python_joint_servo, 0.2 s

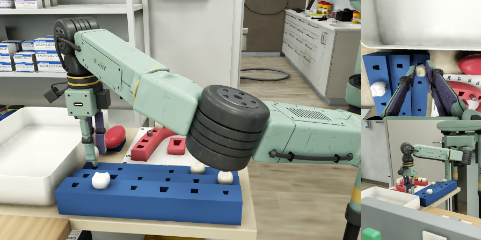R joints -23 104 79 78 78 104 -43, 776 -168 67, 0 0 -100, -25 -97 0, 22. Torso joints 618. Base. Camera 684 503 402, -14 -91 -38, -99 16 -1
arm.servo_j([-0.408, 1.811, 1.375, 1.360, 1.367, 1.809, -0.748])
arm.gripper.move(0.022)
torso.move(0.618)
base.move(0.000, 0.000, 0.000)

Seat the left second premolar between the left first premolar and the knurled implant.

arm.servo_j([-0.389, 1.865, 1.353, 1.316, 1.328, 1.848, -0.846])
arm.gripper.move(0.016)
